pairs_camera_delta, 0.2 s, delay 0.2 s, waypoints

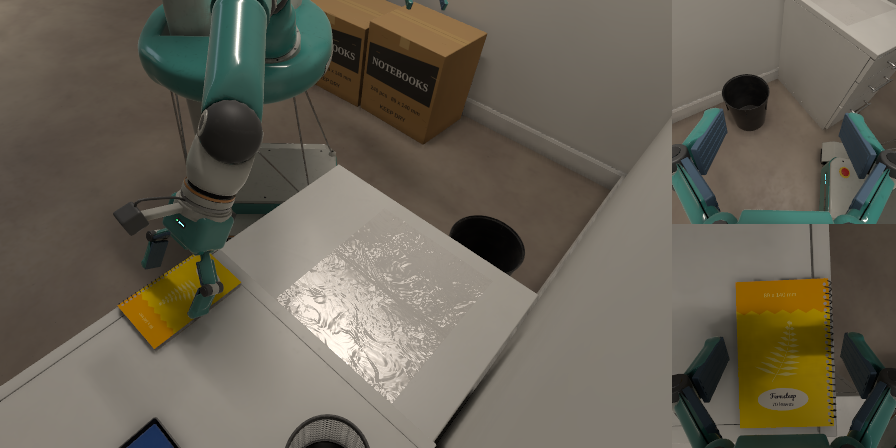R -219 88 584, -42 84 35, -73 -54 42, 96. L 266 -628 1258, 14 95 -28, -97 8 -21, 96. Camera 1337, 5 -65 -76

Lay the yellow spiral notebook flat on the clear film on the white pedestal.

R: position x=-1 y=+12 z=+14 rotation rx=-0.2 ry=-0.1 rz=+0.0 | L: position x=+0 y=+0 z=+0
